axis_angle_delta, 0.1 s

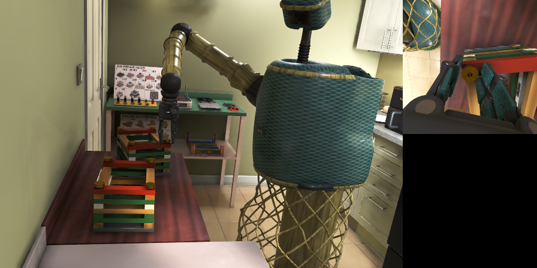R 527 -198 168, 0 0 -100, 93 -36 0, 37. Base. Camera 990 1165 626, -40 -87 -29, -92 39 9

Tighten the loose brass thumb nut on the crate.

position: 0.0 0.1 0.0; rotation: 0.00 0.00 1.00 25.0
base: 0.0 0.0 0.0
